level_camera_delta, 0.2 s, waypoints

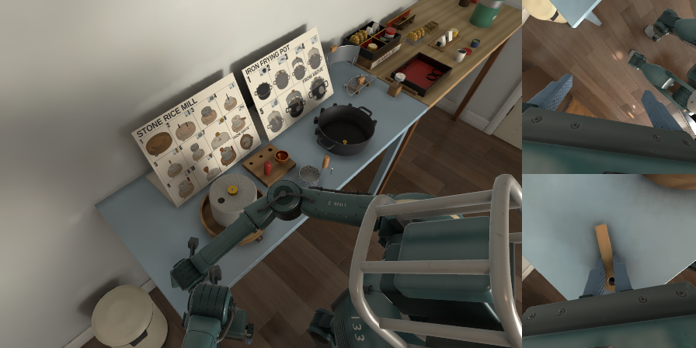R -185 1015 380, -7 94 33, 98 -1 22, 15. L -79 799 172, 0 100 -1, 99 0 -14, 110. Base. Camera 1032, 1 80 60, 100 -1 0

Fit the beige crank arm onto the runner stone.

R499471500498506503485 B500500500
